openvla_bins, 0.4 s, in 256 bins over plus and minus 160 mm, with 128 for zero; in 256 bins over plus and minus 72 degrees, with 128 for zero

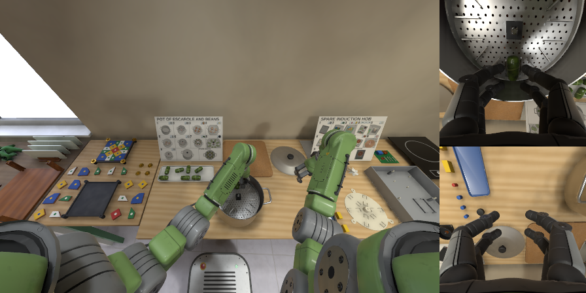R 412 148 701, 0 65 76, -100 0 0, 43, tips 18 -30 146, 18 30 146, -18 30 146, -18 -30 146. L 92 177 764, 0 59 81, -100 3 -3, 28, tips 18 22 146, 18 -22 146, -18 -22 147, -18 22 146. Base. Head 0 49. Camera 831, 0 -65 -76

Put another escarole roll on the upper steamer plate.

128 128 128 128 128 128 88 128 128 128 128 128 128 128 128 128 128 128 128 128 126 125 128 128 128 56 128 128 128 128 128 128 128 128 128 128 128 128 128 128 128 128 128
